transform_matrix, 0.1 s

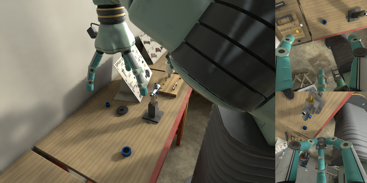R 363 -234 309, 12 45 -89, -97 22 -2, 21, tips 0 -19 145, 17 9 146, -15 9 145. L 517 125 432, 0 0 -100, 0 -100 0, 142, tips 0 82 147, 71 -41 147, -71 -41 147. Base. Camera 383 470 644, 20 -80 -57, -98 -21 -6
right matrix: -0.191 -0.974 0.119 0.363 -0.866 0.225 0.448 -0.234 -0.463 -0.018 -0.886 0.309; gripper: 0.021; thumb: 0.000 -0.019 0.145; index: 0.017 0.009 0.146; middle: -0.015 0.009 0.145
left matrix: 1.000 0.000 -0.001 0.517 0.000 -1.000 0.001 0.125 -0.001 -0.001 -1.000 0.432; gripper: 0.142; thumb: 0.000 0.082 0.147; index: 0.071 -0.041 0.147; middle: -0.071 -0.041 0.147
base: 0.000 0.000 0.000

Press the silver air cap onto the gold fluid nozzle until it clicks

right matrix: -0.332 -0.926 0.180 0.407 -0.646 0.362 0.672 -0.289 -0.687 0.107 -0.718 0.308; gripper: 0.006; thumb: 0.001 -0.007 0.139; index: 0.003 0.000 0.138; middle: -0.001 0.000 0.138
left matrix: 1.000 0.000 -0.001 0.518 0.000 -1.000 0.002 0.125 -0.001 -0.002 -1.000 0.431
